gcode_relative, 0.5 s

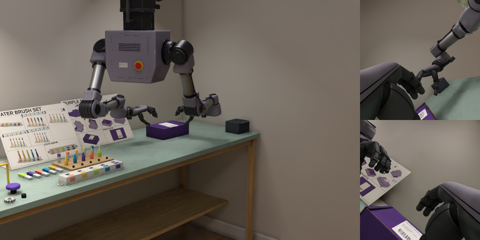R 505 -16 123, -2 70 -71, -1 71 70, 63, tips 15 7 124, 24 85 125, 5 85 125, -14 85 122, -36 86 110. L 320 92 139, 56 -42 -71, -56 43 -71, 47, tips 15 -16 124, 23 -78 125, 5 -78 125, -14 -78 122, -35 -78 110. Base. Camera -2168 -1206 693, 89 40 -19, 41 -91 0

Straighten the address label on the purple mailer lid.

T1 G91 G1 X0.7 Y-52.2 Z39.2 A2.2 B0.1 C0.3 S62.0
T1 M100 (thumb) 0.1 1.1 0.0
T2 G91 G1 X-14.7 Y-2.9 Z11.4 A-0.2 B0.2 C-2.0 S46.5
